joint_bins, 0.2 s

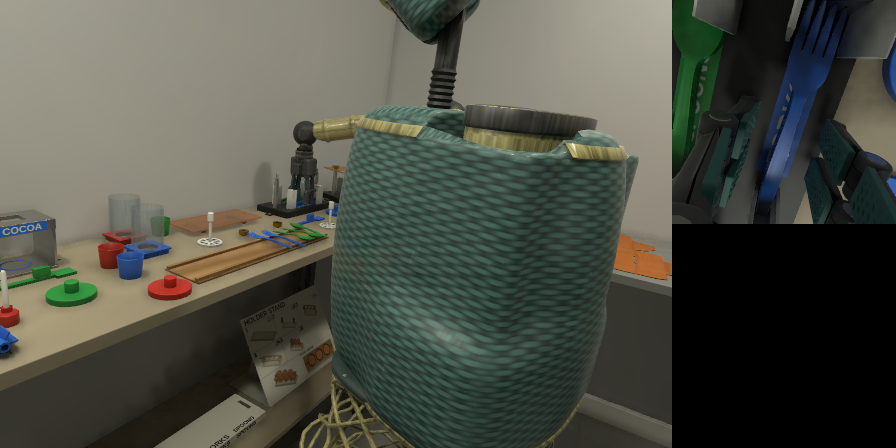R joints 114 44 60 92 -75 -78 115, 815 -278 51, 1 -3 -100, -95 -30 0, 46. Torso joints 539. Base. Camera -468 664 404, 73 -63 -26, -63 -77 10

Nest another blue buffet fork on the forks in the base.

129 128 128 128 128 128 128 104 128 128 128 128
